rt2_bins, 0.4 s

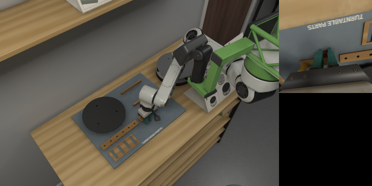R 640 269 24, 0 0 -100, -17 99 0, 18. Base. Camera 53 665 1120, 55 -32 -77, -52 -85 -1

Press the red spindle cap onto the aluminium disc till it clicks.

0 136 116 163 128 128 128 254 128 128 128
